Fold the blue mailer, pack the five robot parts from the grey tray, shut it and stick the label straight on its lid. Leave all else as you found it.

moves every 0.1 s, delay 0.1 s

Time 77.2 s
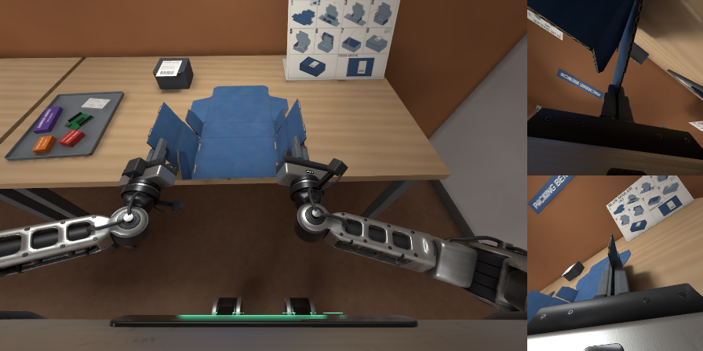C554 R523589341497500600591541503002e592584261 L434590339498500600409541498002e380558250 E500555

R509505501499501509500 L492504500500500490500
R510497500500501506526 L490497499500500494523
R520477497500500505500 L480478496501500496500
R530463496498501506500e529480498 L473464495497501498500
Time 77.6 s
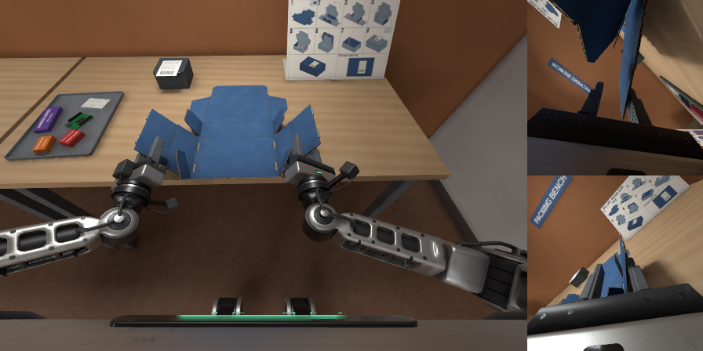C554 R529587340498501600586551502040e597582258 L428587338498500600414551498040e377553247 E500555

R530465499491506512500e521482503 L480469497486504503500
R524476503485509516510 L490482501477506507500
R518486505485509515500 L497490502477507507500
R516493504487508513500 L501493502479507506500
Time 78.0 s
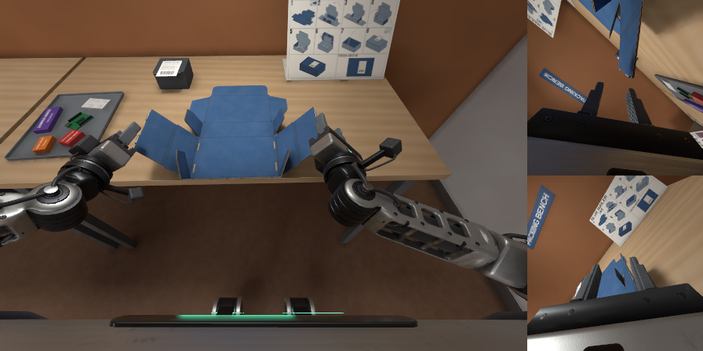C554 R540575341506518598573566484050e603576260 L423578338504526596410544492040e371534241 E500555

R515495504487507513500 L501495502480506506500
R515495504487507513520 L500495502481505506503
R515496504488507512500 L501496502481505506500
R515497504488507513500 L502496503481506506500
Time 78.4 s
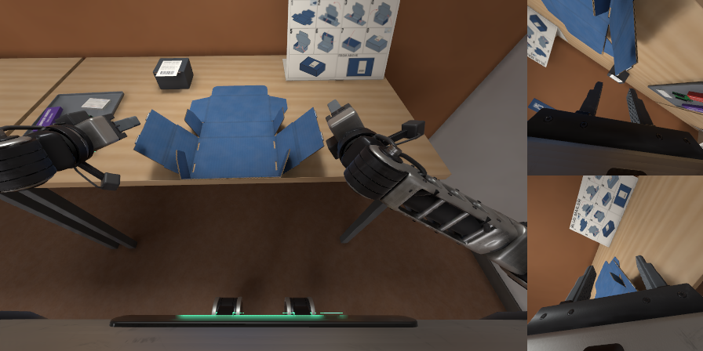C554 R546573342511537592557573464070e603575263 L423575339508553585406533488043e371530241 E500555

R515498505488507513500 L503497503480506506500
R517498505486508514520 L504497504478506507500
R522498507481511518500 L506496505471508510500
R528499509477514523520 L508495506465511511500e521511562
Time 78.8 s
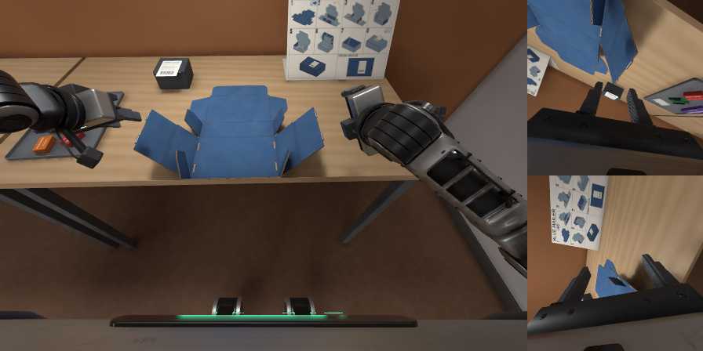C554 R554572345511559580534573441090e603572267 L424573341507579561402518489043e374534252 E500555

R529500509475514526500 L511494506461513512500
R526500508477513524500 L510494505464512512500
R515499504487507514500 L507496502478507507500
R504499501496502505500
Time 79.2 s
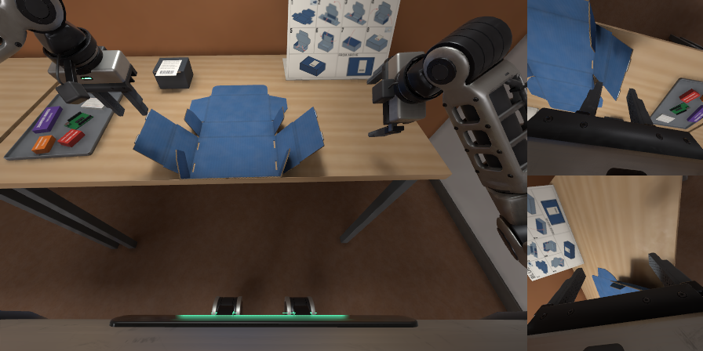C555 R564572348500582557501557418110e602569272 L428570343501598518400501500043e385535277 E500555

hold
R499500500
hold
hold
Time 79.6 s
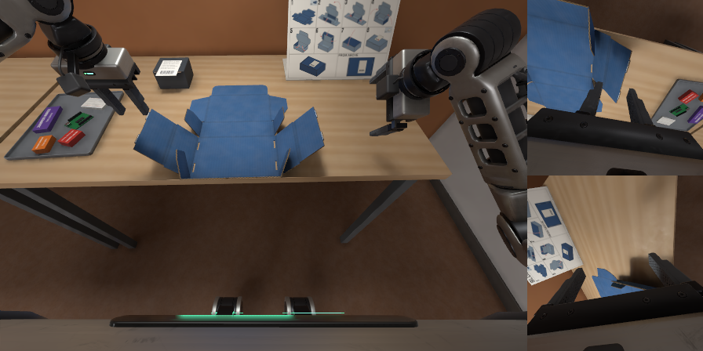C554 R564572348500582557500557418110e602569272 L428571343500598518400500500043e386535277 E500555

B500500502
B500500509
B500500518
B500500528
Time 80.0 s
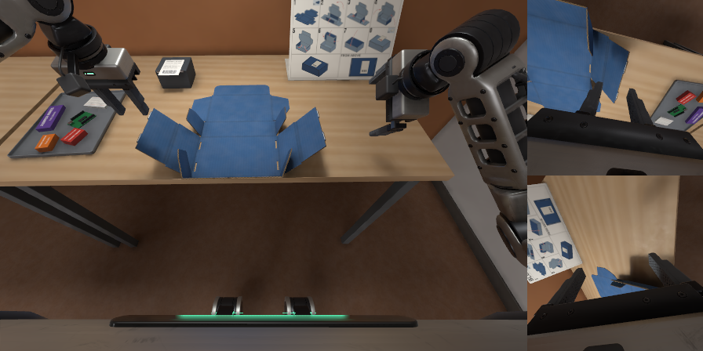C554 R564572348500582557500557418110e602569272 L428571343500598518400500500043e386535277 E500555

R499500500 B500500537
L499500499 B500500545
B500500553
B500500560
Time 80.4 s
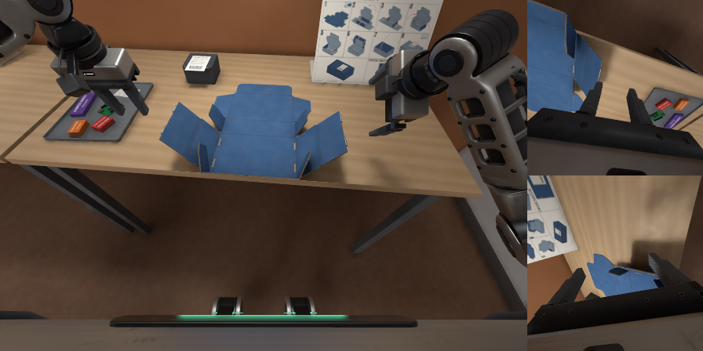C554 R564572348500582557500557418110e602569272 L428571343500598518400500500043e386535277 E500555

R499500500 B500500566
B500500571
L499500500 B500500575
B500500578
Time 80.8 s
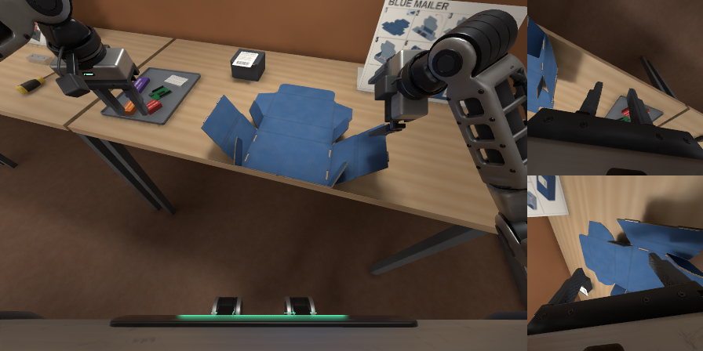C554 R564572348500582557500557418110e602569272 L428571343500598518400500500043e386535277 E500555

R500499500 B500500581
B500500583
B500500583
B500500581
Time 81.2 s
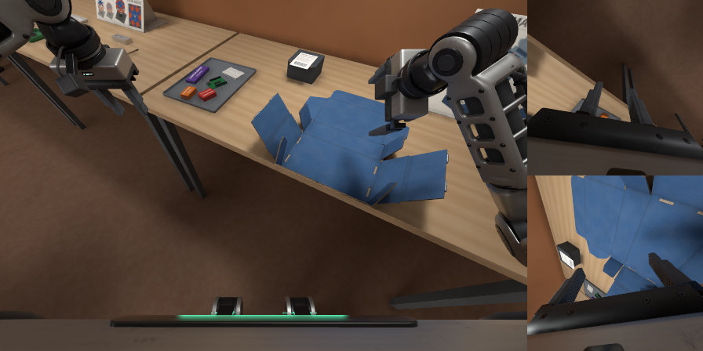C554 R564572348500582557500557418110e602569272 L428571343501598518400501500043e386535277 E500555

R500500500 B500500579
B500500576
B500500572
B500500567
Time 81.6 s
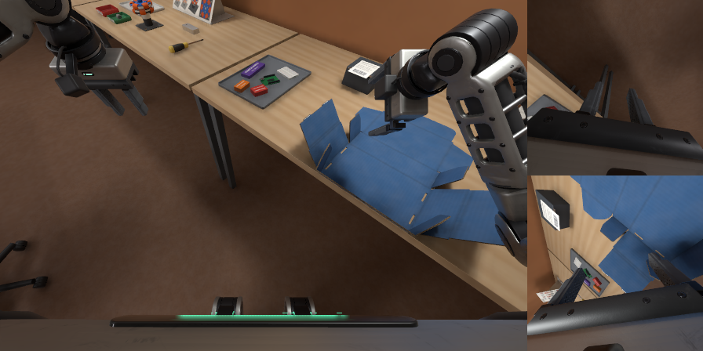C554 R564572348500582557500557418110e602569272 L428571343501598518400501500043e386535277 E500555

B500500561
B500500554
L501500500 B500500547
R501500500 B500500539
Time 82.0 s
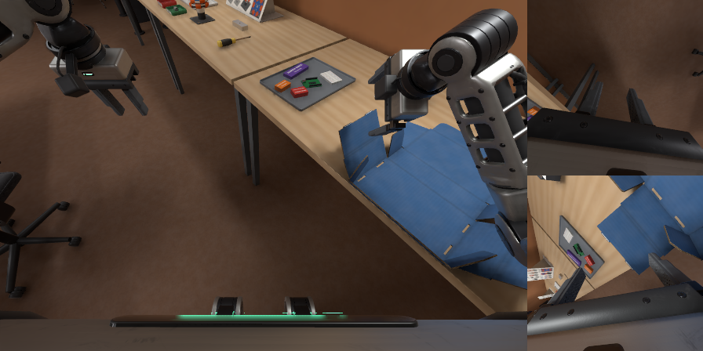C554 R564572348500582557500557418110e602569272 L428571343501598518400501500043e386535277 E500555

B500500530
B500500521
R501500499 L501500501 B500500511
B502500503
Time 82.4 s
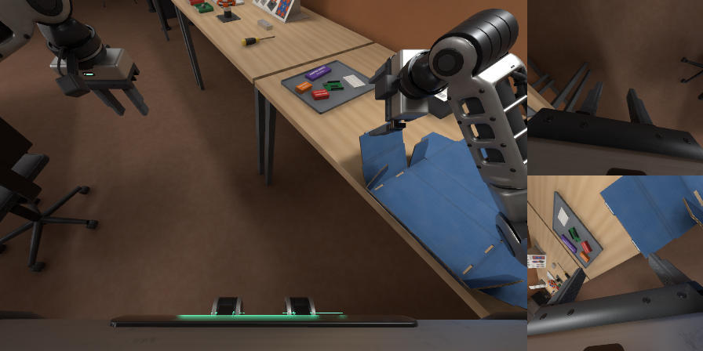C554 R564572348500582557500557418110e602569272 L428571343501598518400501500043e386535277 E500555

B507500500
B516500500
R500501501 B525500500
B534500500
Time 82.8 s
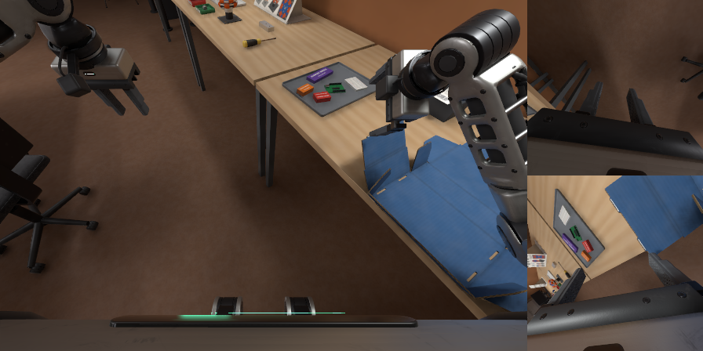C554 R564571348500582557500557418110e602569272 L428571343500598518400500500043e386535277 E500555

B541500500
B548500500
B555500500
B560500500
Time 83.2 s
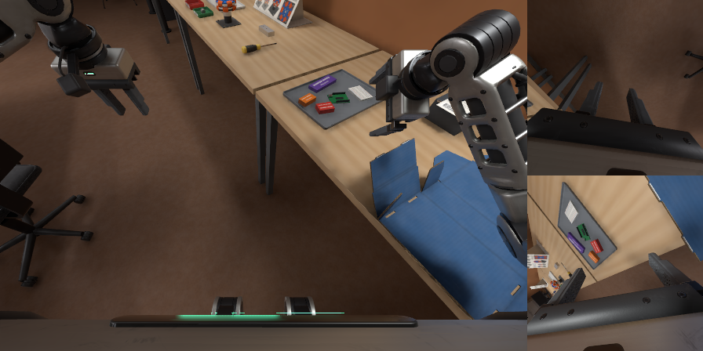C554 R564572348500582557500557418110e602569272 L428570343500598518400500500043e386535277 E500555

B564500500
B567500499
B570500499
B571500500
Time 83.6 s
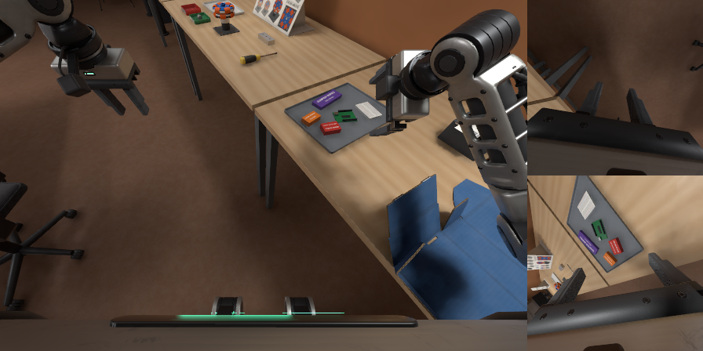C554 R564572348500582557500557418110e602569272 L428571343500598518400500500043e386535277 E500555

B570500500
B569500500
B567500500
B563500500
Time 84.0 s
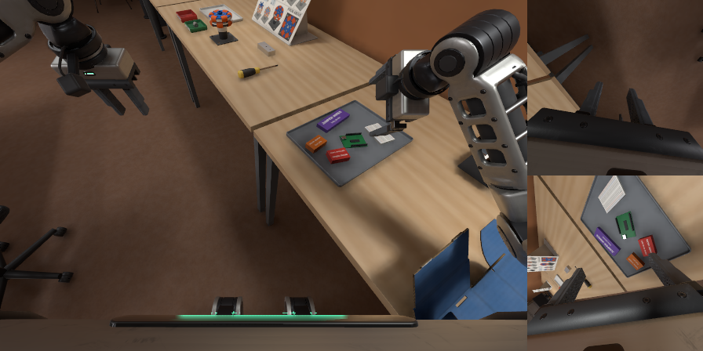C554 R564572348500582557500557418110e602569272 L428571343500598518400500500043e386535277 E500555

B558500499
B552500499
B546500500
B539500500
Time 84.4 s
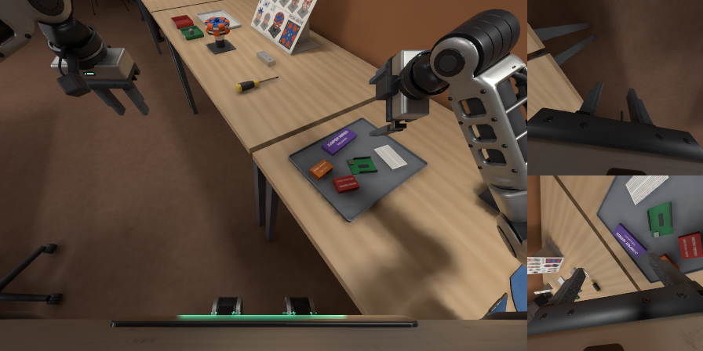C554 R564572348500582557500557418110e602569272 L428571343500598518400500500043e386535277 E500555

B531500500
B522500500
B514500500
hold
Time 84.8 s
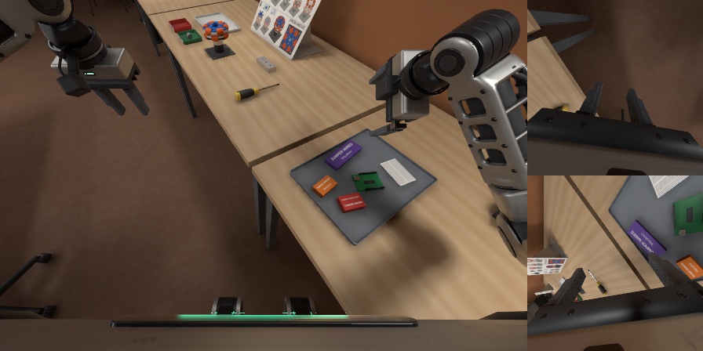C554 R564572348500582557500557418110e602569272 L428571343500598518400500500043e386535277 E500555

B500500496
B499500491
B500500484
B501500477
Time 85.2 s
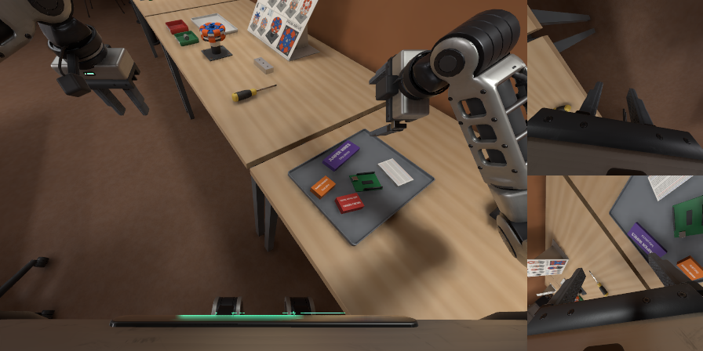C554 R564572348500582557500557418110e602569272 L428571343500598518400500500043e386535277 E500555

R501500500 L501500500 B501500470
B500500465
L501500500 B500500459
L501500501 B500500453
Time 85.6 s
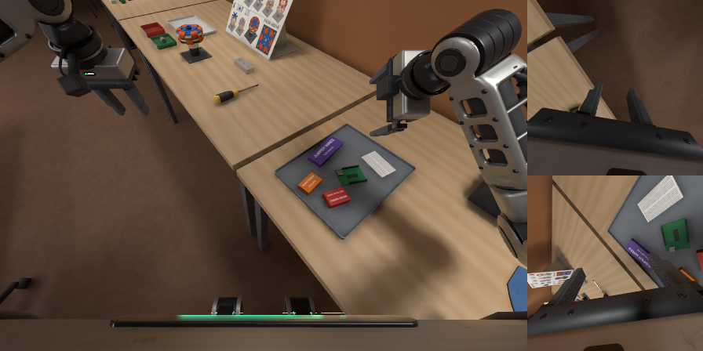C554 R565572348500582557500557418110e602569272 L428571343500598518400500500043e386535277 E500555

B500500448
R501501500 B500500443
B500500438
B500500433
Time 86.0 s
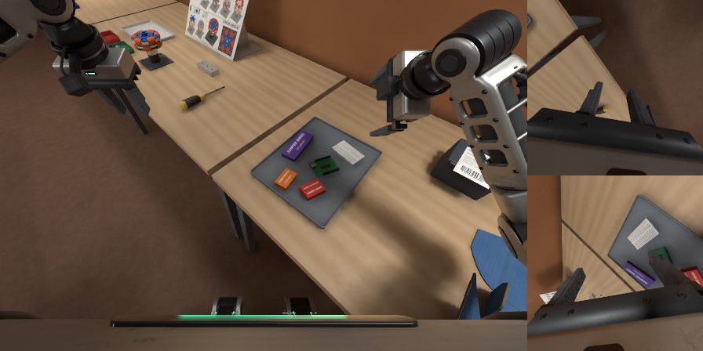C554 R565572348500582557500557418110e602569272 L428571343500598518400500500043e386535278 E500555

B500500430
B500500426
B500500423
L501500500 B500500420
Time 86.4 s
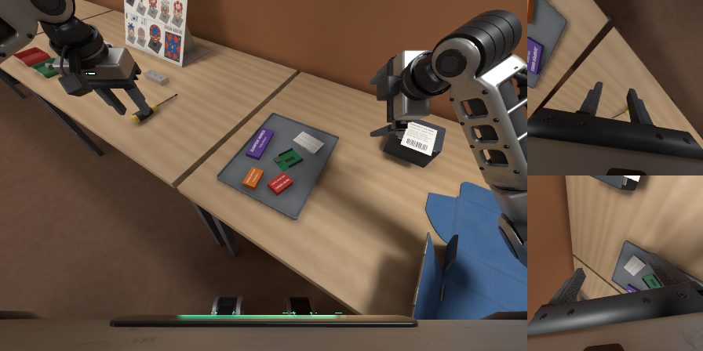C554 R565572348500582557500557418110e602569271 L428571343500598518400500500043e386535278 E500555

R501500499 B500500418
B500500416
B500500415
B500500415
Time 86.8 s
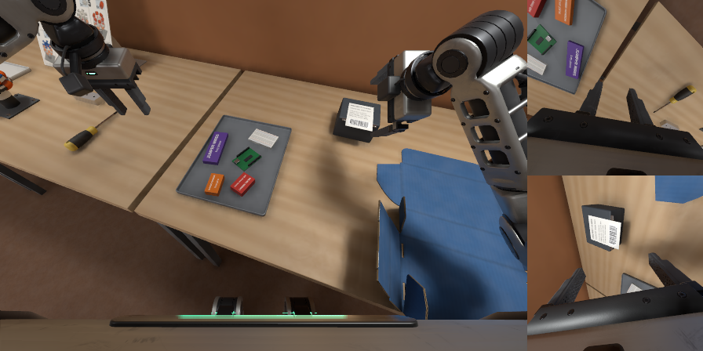C554 R565572347500582557500557418110e602569271 L429571343500598518400500500043e386535278 E500555

B500500414
B500500414
B500500415
B500500417
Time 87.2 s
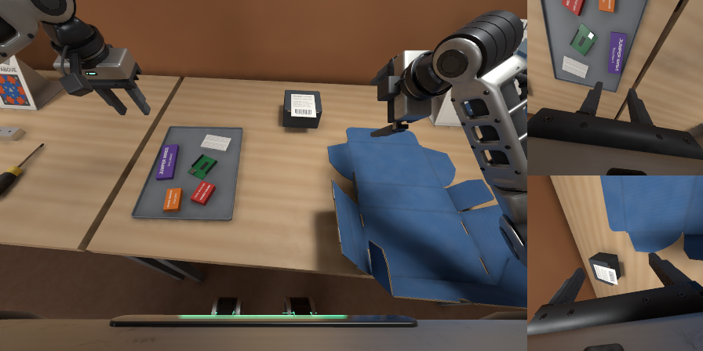C554 R565572347500582557500557418110e602569271 L429571343500598518400500500043e386535278 E500555

B500500418
B500500420
B500500423
B500500426
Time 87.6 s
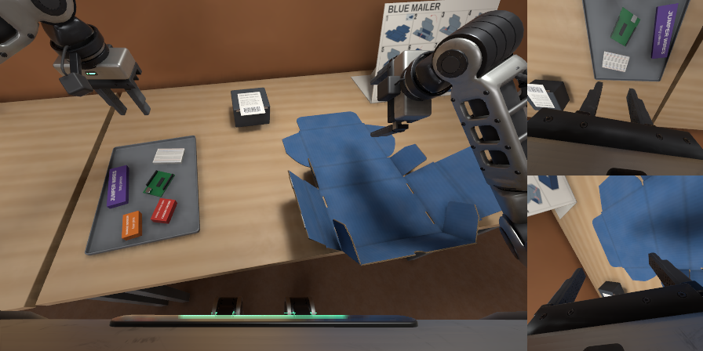C554 R565572347500582557500557418110e602569271 L429571343500598518400500500043e386535278 E500555

B500500430
B500500434
R499500501 B500500439
B500500443
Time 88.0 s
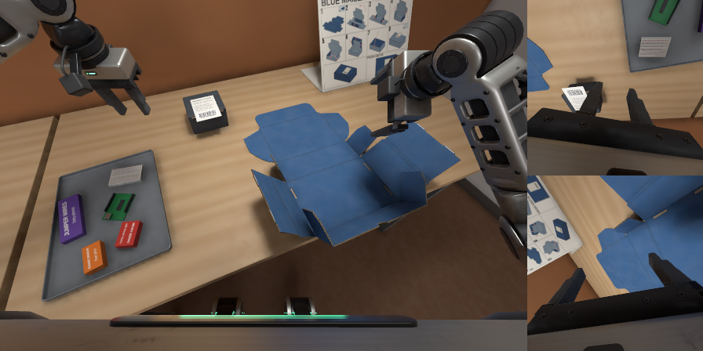C554 R565572348500582557500557418110e602569271 L429571343500598518400500500043e386535278 E500555

L499500500 B500500448
B500500453
B500500459
B500500465
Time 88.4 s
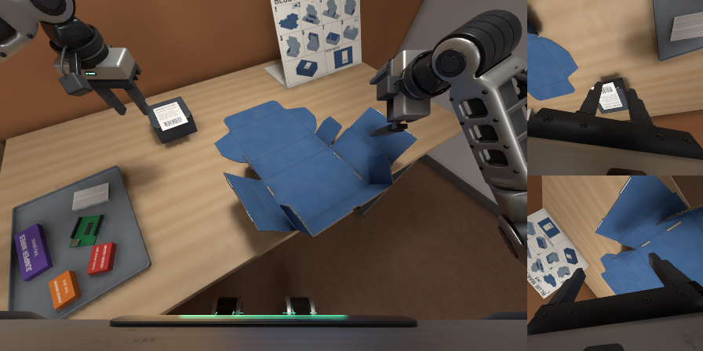C554 R565572348500582557500557418110e602569272 L428571343500598518400500500043e386535278 E500555

R499500500 B500500472
L499500499 B500500478
B500500484
R499500500 B500500491
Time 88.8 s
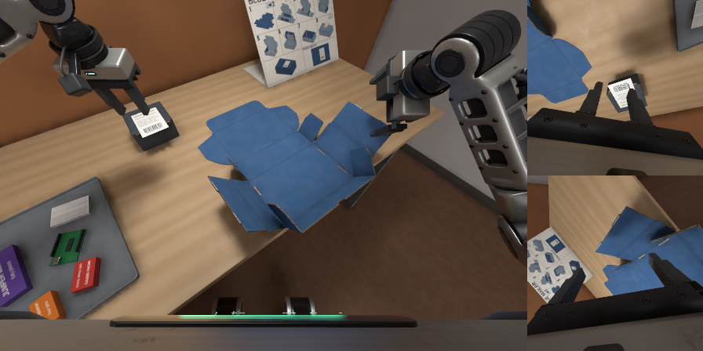C554 R564572348500582557500557418110e602569272 L428571343500598518400500500043e386535277 E500555

hold
hold
hold
hold
